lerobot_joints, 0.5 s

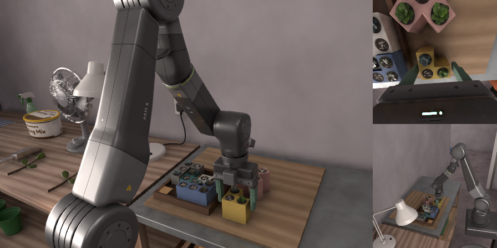R joints 13 37 106 0 37 -4, 431 -151 65, 0 0 -100, -14 -99 0, 85. Torso joints 480. Camera -231 -343 567, 84 41 -36, 41 -91 -9
{"j1.pos": 12.7, "j2.pos": 36.6, "j3.pos": 106.2, "j4.pos": -0.3, "j5.pos": 37.2, "j6.pos": -4.2, "grip.pos": 77, "t1.pos": 480.3}

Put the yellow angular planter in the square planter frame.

{"j1.pos": 12.8, "j2.pos": 36.8, "j3.pos": 106.1, "j4.pos": -0.3, "j5.pos": 37.2, "j6.pos": -4.3, "grip.pos": 41, "t1.pos": 480.3}
